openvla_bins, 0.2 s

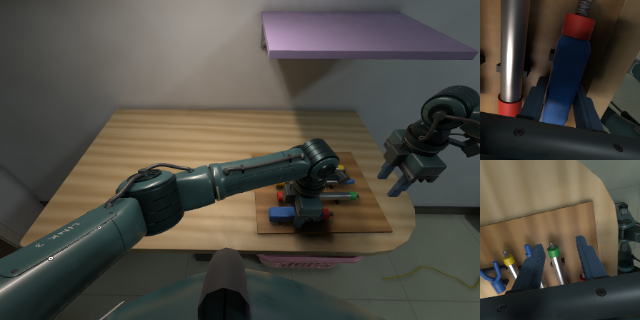R 354 55 522, 0 69 72, 2 72 -69, 42. L 143 144 566, -2 70 71, 1 71 -70, 34. Base. Head -3 46. Camera 527, 0 -70 -72

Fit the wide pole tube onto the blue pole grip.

128 128 128 128 128 128 97 128 128 128 128 128 128 0 128 128 128 128 128
